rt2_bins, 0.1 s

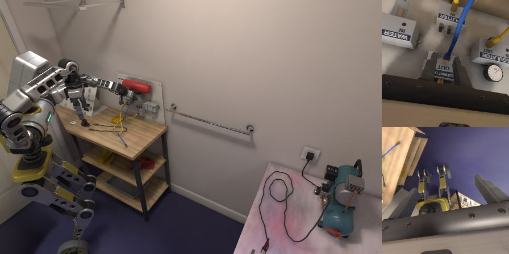R 342 -214 1258, 0 0 -100, 0 -100 0, 110. L 583 357 999, 49 49 -72, -71 71 0, 31. Base. Camera 580 -1217 1784, 22 79 -57, 96 -28 -1

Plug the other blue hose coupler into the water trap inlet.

0 128 128 128 128 128 128 0 127 127 130 128 128 128 184 128 128 128
